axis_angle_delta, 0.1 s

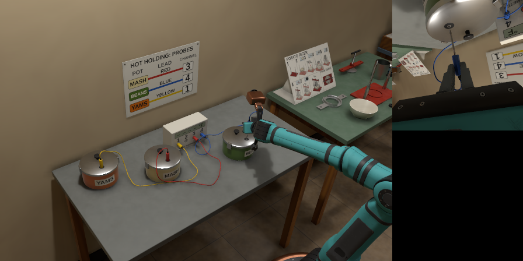R 634 -54 194, 79 -38 -47, 43 90 0, 13. Base. Camera -412 1015 1234, 65 -48 -59, -56 -82 4

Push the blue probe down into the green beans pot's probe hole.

position: 0.0 0.0 -0.9; rotation: -0.22 -0.95 0.22 0.5; gripper: 0.0
base: 0.0 0.0 0.0
